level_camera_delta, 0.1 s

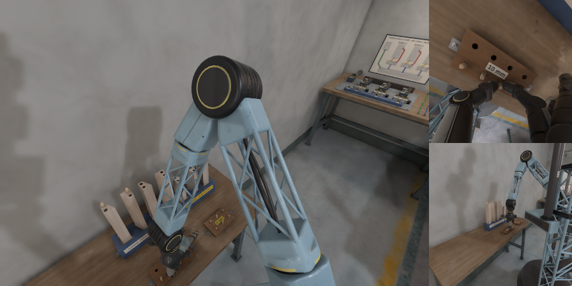R -143 866 306, 2 100 7, 29 -8 95, 6, tips 0 -16 176, 30 119 162, 0 14 178, -30 118 163. Base. Camera 908, 0 64 77, 100 0 0

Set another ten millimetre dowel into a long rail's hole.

R500498500500500500494t500503499i500494504m500496499r500501500 B500500500
